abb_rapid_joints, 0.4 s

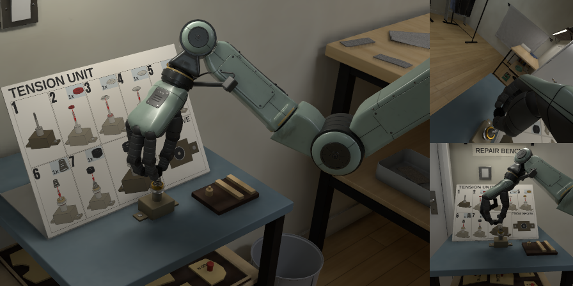R joints -63 35 89 36 -105 -55, 241 584 126, 0 1 -100, -68 73 0, 18, tips 19 37 148, 31 73 150, 8 74 150, -13 51 67. Torso joints 648. Base. Camera -924 693 850, 86 -16 -49, -14 -99 8
MoveAbsJ [-62.9,34.6,88.8,36.0,-105.1,-54.6], vmax, fine, tool0;
g_MoveTo 17.7;
Set_thumb [19.1,36.6,148.4];
Set_index [30.7,72.8,150.2];
Set_middle [8.2,73.9,149.5];
Set_ring [-13.4,51.4,67.5];
Set_torso [647.6];
Set_base [0.0,0.0,0.0];

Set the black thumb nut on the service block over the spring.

MoveAbsJ [-59.9,38.0,81.8,39.0,-108.5,-64.9], vmax, fine, tool0;
g_MoveTo 2.9;
Set_thumb [21.7,51.5,144.3];
Set_index [29.5,64.5,147.7];
Set_middle [7.9,68.8,147.5];
Set_ring [-13.4,51.4,67.4];
